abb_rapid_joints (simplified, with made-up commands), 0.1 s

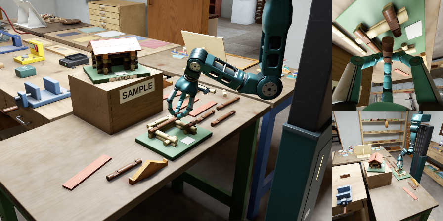R joints -35 -10 125 -29 -98 -89, 341 155 109, 16 35 -92, -55 81 21, 17, tips 0 -19 152, 16 9 153, -11 6 150. Torso joints 824. Base. Camera -366 979 648, 61 -66 -44, -73 -68 1
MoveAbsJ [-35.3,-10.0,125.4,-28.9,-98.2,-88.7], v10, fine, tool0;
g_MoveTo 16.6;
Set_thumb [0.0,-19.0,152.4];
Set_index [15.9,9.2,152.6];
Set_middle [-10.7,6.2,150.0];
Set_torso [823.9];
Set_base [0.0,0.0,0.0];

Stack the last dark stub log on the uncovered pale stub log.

MoveAbsJ [-43.5,-9.4,122.4,-24.1,-90.1,-92.4], v400, fine, tool0;
g_MoveTo 1.5;
Set_thumb [0.0,-14.2,150.6];
Set_index [11.1,4.3,149.8];
Set_middle [-10.5,4.1,149.4];
Set_base [-0.2,0.0,0.0];
